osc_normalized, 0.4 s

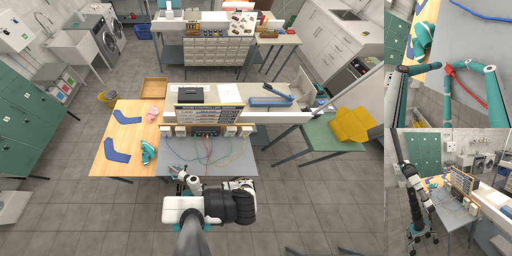R 289 182 866, 47 70 -54, -30 -45 -84, 29, tips 0 -22 200, 18 8 199, -18 8 199. Base. Head 0 60. Camera 38 -7 2019, 50 0 -87, 0 -100 0

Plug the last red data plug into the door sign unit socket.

[0.000, 0.000, 0.000, 0.000, 0.000, 0.000, 0.91, 0.000, 0.070, 0.002, -0.057, -0.036, 0.002, 0.054, -0.029, 0.003, 0.000, 0.000, 0.000, 0.000, 0.000]
